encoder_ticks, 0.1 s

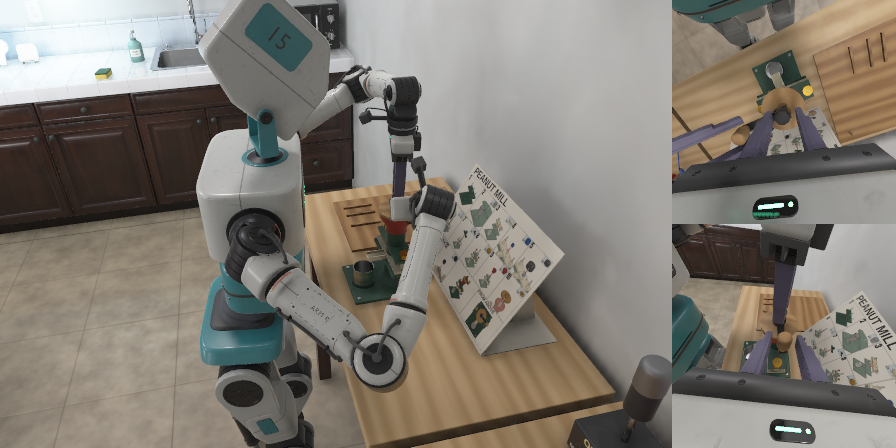R joints 66 46 -44 118 -70 72 -23, 390 -24 271, 0 82 -57, 100 0 0, 43. L joints 112 24 -81 101 -65 102 -105, 377 61 267, -2 -2 -100, 11 99 -2, 42. Torso joints 390. Base. Camera 171 -1033 924, 4 83 -56, 100 -7 -3
2804,2572,1551,3387,1250,2864,1791,43,3326,2322,1128,3193,1310,3213,854,42,390,0,0,2048

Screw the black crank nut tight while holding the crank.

2805,2570,1551,3384,1252,2867,1791,60,3326,2322,1128,3193,1310,3214,854,42,390,0,0,2048
